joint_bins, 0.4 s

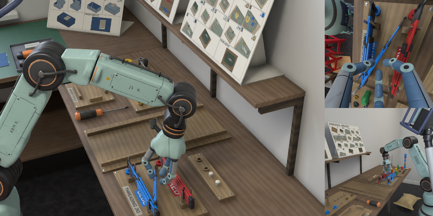R joints 24 12 88 4 83 -5, 411 -167 79, -26 8 -96, 90 -33 -27, 21, tips 0 -19 147, 16 9 147, -16 9 147. Torso joints 25. Base. Camera 73 -1149 952, 29 80 -53, 93 -36 -4

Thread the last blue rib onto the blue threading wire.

127 128 135 128 121 129 37 128 128 128 128 128 128 128 128 128 128 128 128 128
